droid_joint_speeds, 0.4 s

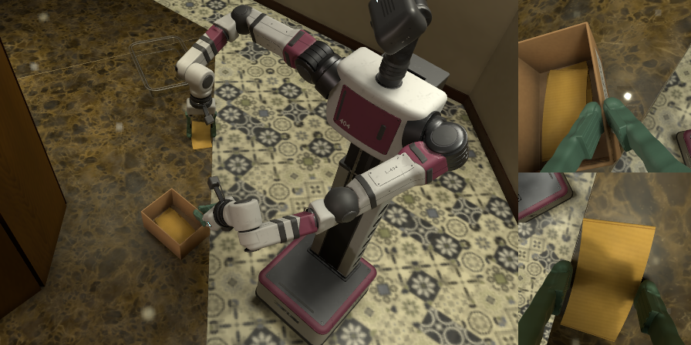R joints -21 88 99 -90 66 -47, 287 -444 16, 6 7 -100, 76 -66 0, 62. L joints 66 -11 30 -134 71 -69, 528 -185 73, 2 -71 -71, -100 -3 0, 1. Torso joints 866. Camera 1005 344 1124, -51 -38 -77, -68 73 9

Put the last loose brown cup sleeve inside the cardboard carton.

[0.18, 0.09, -0.02, 0.11, 0.14, -0.03, 0.44, 0.00, 0.00, 0.01, 0.00, 0.00, 0.00, 1.00, 0.000]
